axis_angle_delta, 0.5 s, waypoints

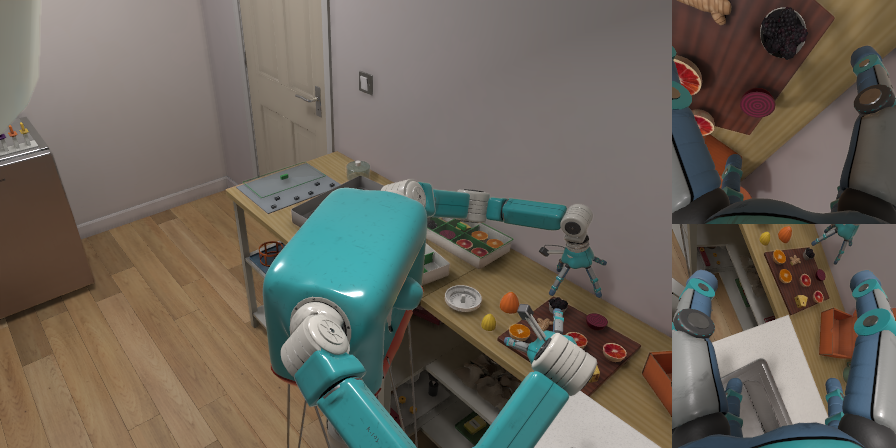R 429 -95 409, -5 77 -64, 100 3 -4, 126, tips 0 -73 123, 72 0 123, 0 72 123, -72 0 123. L 503 507 146, 20 10 -97, -73 68 -8, 126, tips 0 73 123, 96 0 108, 0 -73 123, -96 0 109. Base. Camera 366 -918 1172, -33 77 -54, 92 38 -3

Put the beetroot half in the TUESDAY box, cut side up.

right position: -0.3 -0.1 0.1; rotation: 0.16 -0.98 -0.14 0.2
left position: -0.1 -0.1 0.1; rotation: 0.42 -0.90 -0.14 0.1; thumb: 0.0 0.0 0.0; index: 0.0 0.0 0.0; middle: 0.0 0.0 0.0; ring: 0.0 0.0 0.0
base: 1.6 0.1 -1.0
